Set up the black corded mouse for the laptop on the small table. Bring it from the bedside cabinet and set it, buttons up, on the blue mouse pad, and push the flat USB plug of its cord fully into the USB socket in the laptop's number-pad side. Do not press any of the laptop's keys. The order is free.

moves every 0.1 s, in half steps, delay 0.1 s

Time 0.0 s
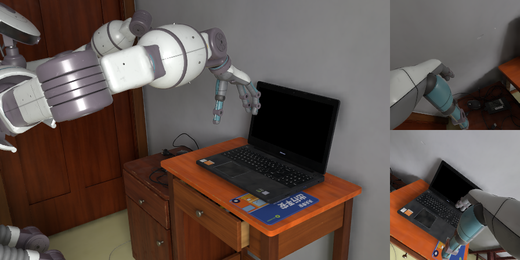C519 R524590555501600500576499564119t521486652i530630654m506630655e441538441 L466589700500600500424500435119t522514652i530370654m506370654e347580722

hold
Ri499500500m500498500
R500500500i497500500m500476498
Ri494500500m501446482
Ri493500499m502432454
Rm502450448
Rm502477461
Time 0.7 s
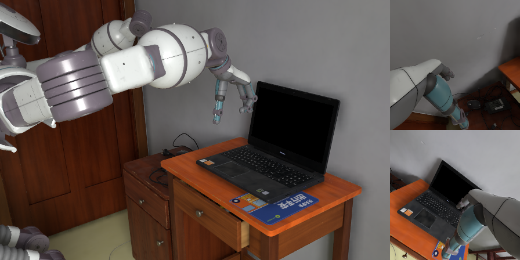C519 R524590555501600500576499564090t521486652i523627654m507566625e441538441 L466589700500600500424500435119t522514652i530370654m506370654e347580722

hold
Rm501498492
Rm500499494
Re504514497
Rm500500498e509534494
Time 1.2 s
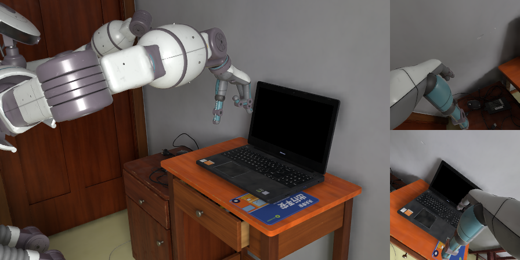C519 R524590555501600500576499564083t521486652i522625654m509554594e441538441 L466590700500600500424500435119t522514652i530370654m506370654e347580722

Re515552493
Re515556493
Re516554497
R500500500e514548499
Re515548501
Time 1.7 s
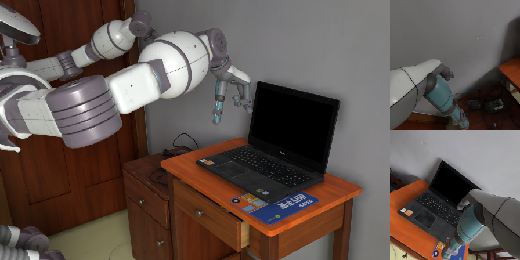C519 R524590555501600501576499564083t521486652i522625654m509554593e445552440 L466590700500600500424500435119t522514652i530370654m506370654e347580722

R498500500t500502501i499498501e513542501 L496500503
R493504506500494500500t500505501i499494500e509528502 L487496509
R486504513500488500500t500508501i499491500e507518503 L471492520
R476508523500480502500t500511501i500490500e512520508 L448488537
R468510533500474502500t500512501i500490500 L433484551
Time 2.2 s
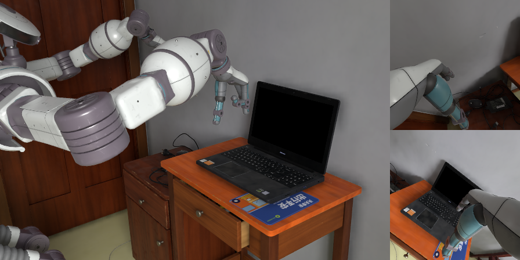C519 R522591557501600501573499569074t521491653i521617655m509554593e447558440 L462588703500600500424500435119t522514652i530370654m506370654e344580724

R463516538500468502500i500490500 L419480562
R461516541500464502500t500505498i500489496 L415480564e411496524
R458516543500462502500t500506499i501489490 L416480560e412492520
R458516545500462502500t500508500i502489486 L427482554e423494514
R458516545501462504500t500509498i503491484 L447486540e445494509
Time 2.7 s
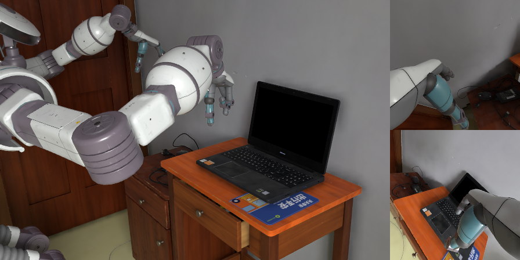C519 R511595568499600501545499589049t522507653i522597645m509554593e454575446 L439583719500600500424500435119t522514652i530370654m506370654e319579730

R458518545501462504500t500510493i502491490e538586545 L466492525
R460520543501462504500t502511485i502491495 L486498511
R460516543501462504500t502511482i501490499 L497496505
R458516543501462504500t501510487i501490500
R458516545500462502500t500509493i501489500
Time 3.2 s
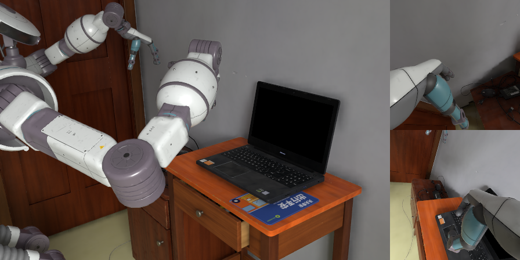C519 R501599579497600501515499599026t524522637i525584635m509554593e462591456 L434582723500600500424500435119t522514652i530370654m506370654e314579731

R460516545500462502500t500510498i500495500 L500502500
R461516547501462504500i501495500
R461516549501464504500t500506500
R461518551499464504500t500507500
R463516550498462502500t500508500
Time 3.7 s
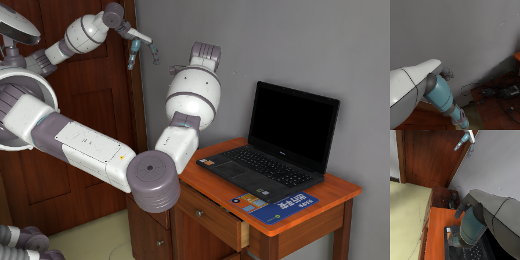C519 R490603591495600500481499598010t524534634i527575636m509554593e470604472 L434582723500600500424500435119t522514652i530370654m506370654e314579731

R465516550500462502500t500501499i500496499m500500499 L500500500
R466516552500462502500t501506496i501490495m500500497
R468518554500462502500t501499500i499500500m500501500
R469518555498462502500t500503501i499503501m500500501
R469518555499464504500
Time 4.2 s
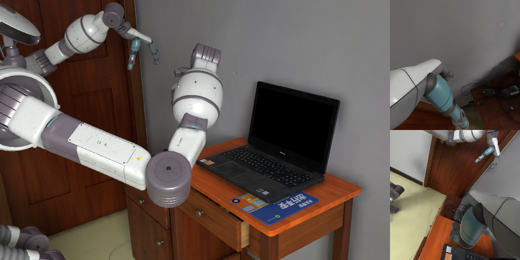C519 R481608605494600498448499585001t524541632i527570634m509554592e476614493 L434582723500600500424500435119t522514652i530370654m506370654e314579731

R469516557498464502500
R471516559500462502500t500501500i500501500e515508583
R472516561500462502500e517486572
R474518563500464502500e516478570
R476518564498464502500e518472570
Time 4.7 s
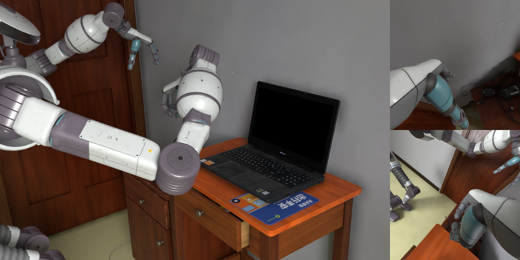C519 R473612620493600495422498563002t524542633i527574635m509554593e480616514 L434582723500600500424500435119t522514652i530370654m506370654e314579731

R476518564498462502500e519464572
R479516566500462502500e515462574
R479516568500464502500e512462577
R480518570500464500500e511458582
R482518571500462500500e507450584
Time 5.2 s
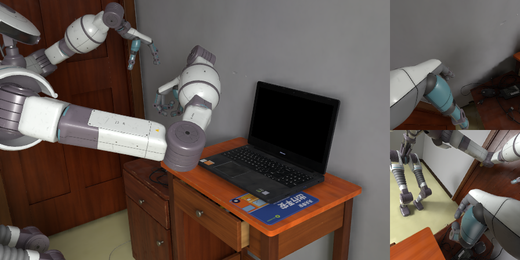C519 R466617639494599491405497530002t524542633i527574635m509554593e485605538 L434582723500600500424500435119t522514652i530370654m506370654e314579731

R484518573498462500500e504444587
R484518571498464500500e500442588
R482522571500464500500e494442589
R482522569500462502500e488442590
R483526567500462500500e482444593
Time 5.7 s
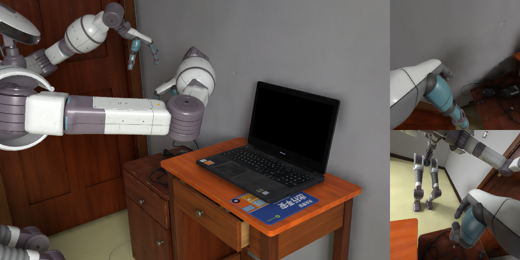C519 R462622656496599488400496499002t524542633i527574635m509554593e485594557 L434582723500600500424500435119t522514652i530370654m506370654e314579731

R483534567500462500500e476450593
R483540565500464500500e470452594
R482548561500464500500e464460593
R483554557500462500500e458466592
R484564552500462498500e454488585
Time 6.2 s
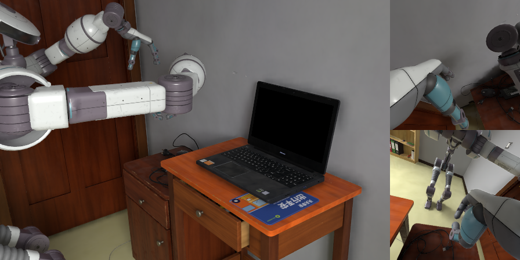C519 R457634674500599486408494462002t524542633i527574635m509554593e475580587 L434582723500600500424500435119t522514652i530370654m506370654e314579731

R485578548500462498500e450516584
R484592542500464498500e450536574
R485604534502466500500e453544561
R486610523502468498500e457550548
R487612517502470498500e457550541
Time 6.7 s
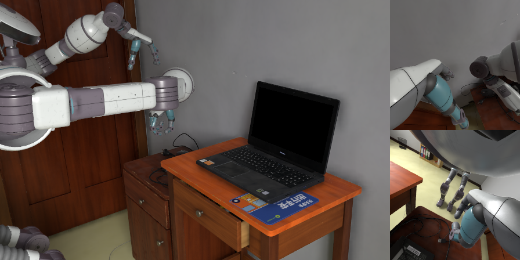C519 R454655684504599486422494437002t524542633i527574635m509554593e465585603 L434582723500600500424500435119t522514652i530370654m506370654e315579731

R487610515502470498500e456552542
R489602515502474498500e457548538
R488590513502478498500e460542533
R492566510502484500500e468534523
R495542505502488500500e480530512
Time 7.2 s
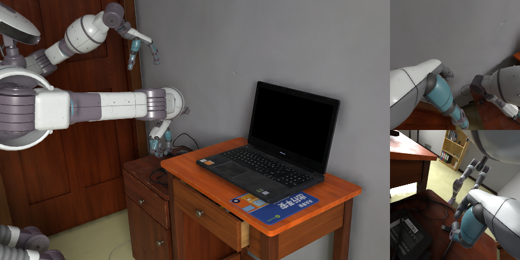C519 R451681688507599487439494421002t524542633i527574635m509554593e453598614 L434582723500600500424500435119t522514652i530370654m506370654e314579731

R498520502
R498508500
hold
hold
hold
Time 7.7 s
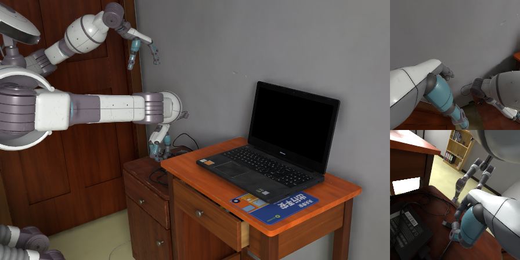C519 R451685688508599488442495419002t524542633i527574635m509554593e450602615 L434582723500600500424500435119t522514652i530370654m506370654e314579731

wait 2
R494510501
R488522500
R484536501
R484542501500498500500
R486540501
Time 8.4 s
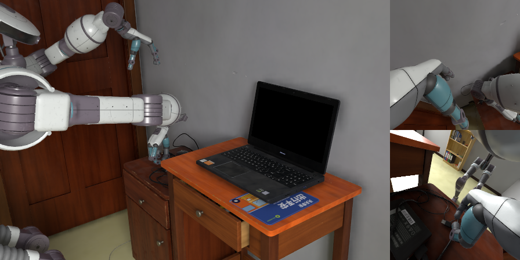C519 R449689689508599488442495419002t524542633i527574635m509554593e448605616 L434582723500600500424500435119t522514652i530370654m506370654e314579731

R492534500
R498526500
R500522500
R500514500
hold
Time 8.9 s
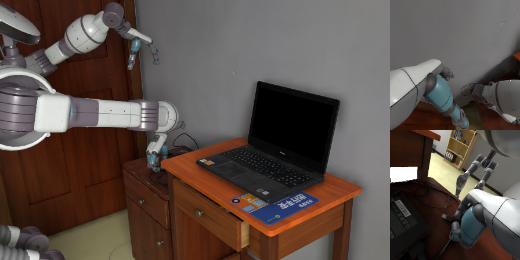C519 R447697689508599488443495418001t524542633i527574635m509554593e444610617 L434582723500600500424500435119t522514652i530370654m506370654e314579731

hold
hold
R500504498t500503501i500497501
R500502498t500504501i500495501
Ri501495500
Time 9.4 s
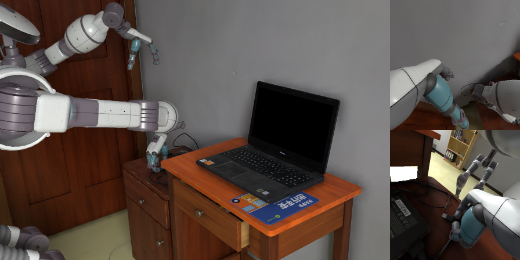C519 R447697689508599489443495418000t524543633i527572636m509554593e445609617 L434582723500600500424500435119t522514652i530370654m506370654e314579731

Rt500499500i501494500
Ri501494499
hold
Ri501495499
R500500500t500502500i500499500
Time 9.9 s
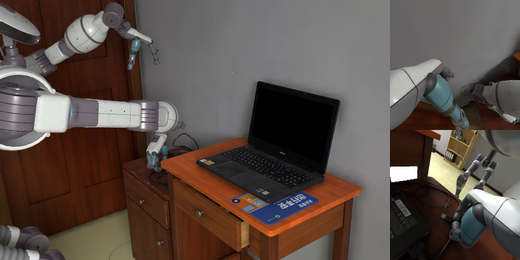C519 R447697689508599488443495418000t524543633i528564635m509554593e445610617 L434582723500600500424500435119t522514652i530370654m506370654e314579731

R500494500t500505499i500498499m500500497
R500486500t501508497i501496497m500499496
R500478500t501508497i501495497e510482498
R500474500i501494497m500500496
R500474500m500500496
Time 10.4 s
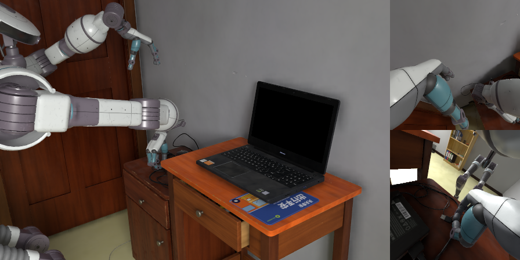C519 R447694689508599488443495418000t524545633i528564635m509553589e446608617 L434582723500600500424500435119t522514652i530370654m506370654e314579731

R500480500m500500496
R500488500m500500496
hold
Rm500500496
hold
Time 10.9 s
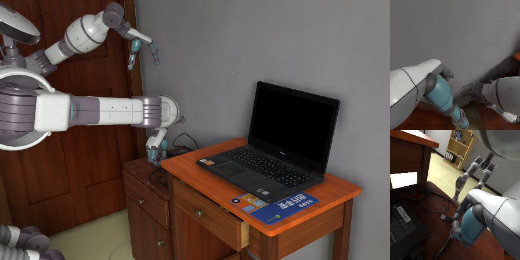C519 R447690689508599488443495418000t524546633i528564636m509554584e448605616 L434582723500600500424500435119t522514652i530370654m506370654e314579731

Rm500500497
hold
Rm500501498
hold
R502498500 Lt500499500i500501500m500502500
R504486497500506500500 Lt500495501i500505501m500505500
R505470495500512500500 Lt500492501i500508501m500509500
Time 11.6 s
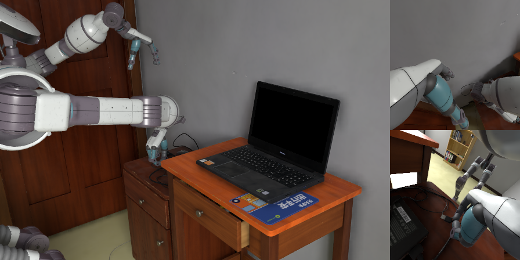C519 R447690689508599488442495418000t524546633i528564636m509555579e448605616 L434582723500600500424500435119t522513652i530371654m506371654e314579731

R508446490500520500500 Lt500490501i500510501m500510500
R508424488500526500500e545464468 Lt500489500i500510500m500511500
R513406485500534500500e553454460 Lt500489500i500510500m500511500
R513396483498538500500e554454454 Lt499489500i500510500m500511500
R515392483498538502500e551456451 Lt499494500i500510500m500510500
